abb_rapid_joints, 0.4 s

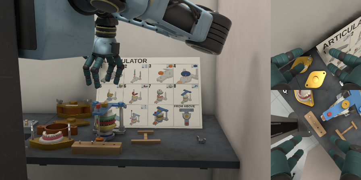R joints 65 24 -79 135 72 -99 106, 256 -2 236, 0 14 -99, 100 0 0, 59, tips 19 -38 131, 19 37 131, -19 37 131, -19 -38 131. L joints 81 78 -87 126 -130 68 -33, 512 320 270, 60 12 -79, 5 -99 -11, 49, tips 18 33 116, 19 -33 116, -19 -32 116, -19 32 116. Torso joints 843. Base. Camera -428 -743 398, 73 65 -19, 66 -75 -1
T_ROB_R: MoveAbsJ [65.3,24.4,-78.6,135.3,71.8,-98.5,105.9], vmax, fine, tool0;
T_ROB_R: g_MoveTo 58.8;
T_ROB_R: Set_thumb [18.8,-37.6,131.3];
T_ROB_R: Set_index [18.6,37.4,130.7];
T_ROB_R: Set_middle [-18.6,37.4,130.8];
T_ROB_R: Set_ring [-18.6,-37.6,131.0];
T_ROB_L: MoveAbsJ [80.8,78.3,-87.4,126.1,-130.0,68.2,-33.0], vmax, fine, tool0;
T_ROB_L: g_MoveTo 49.2;
T_ROB_L: Set_thumb [18.5,32.6,116.0];
T_ROB_L: Set_index [18.6,-32.7,116.1];
T_ROB_L: Set_middle [-18.6,-32.3,116.1];
T_ROB_L: Set_ring [-18.6,32.5,116.0];
Set_torso [843.1];
Set_base [0.0,0.0,0.0];

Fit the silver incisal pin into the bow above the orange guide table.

Stop;
